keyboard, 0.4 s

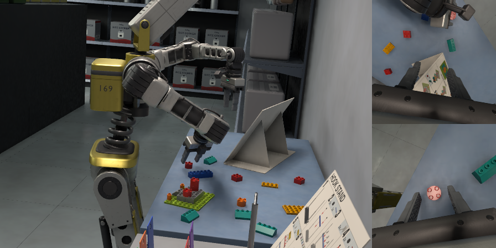R 64 637 2019, -27 86 43, 85 1 52, 56. L 211 403 2042, 0 100 0, -44 0 90, 55. Base. Camera 675, 2 23 97, 100 -7 0

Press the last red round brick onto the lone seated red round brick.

R> a2 f14 w4
